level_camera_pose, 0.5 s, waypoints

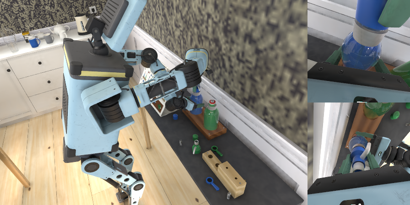R 178 728 1063, -1 100 1, -50 0 -86, 43. L 186 839 1068, 75 40 53, 57 1 -82, 83. Base. Camera 941, -7 61 79, 99 11 0
R545682516499600501450500414043 L546710517575540553557501418083 B500500500

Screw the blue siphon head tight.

R545682516500600500400500491033 L546710517575540553557501418073
